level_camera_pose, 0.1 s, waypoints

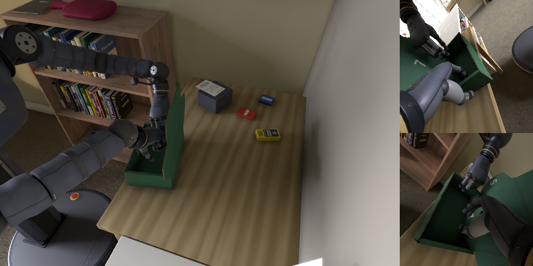R -157 628 526, 12 99 -3, 26 0 96, 29, tips 15 27 124, 24 72 125, 6 69 125, -10 40 66, -22 39 59. L -158 677 689, 10 99 -6, 11 5 99, 24, tips 15 -27 124, 24 -66 125, 6 -67 125, -10 -41 61, -22 -41 55. Base. Camera 1505, -1 71 70, 100 1 0
R461657382512599497526500596029t500500500i500500500m500500500r500500500l500500500 L461669422510599494511505599024t500500500i500500500m500500500r500500500l500500500 B500500500

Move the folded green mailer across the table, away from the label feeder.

R460657382512599497527500596028t500499500i500497500m500501500 L460670422510599495511504599025i500499500m500500499r500500504l501502503
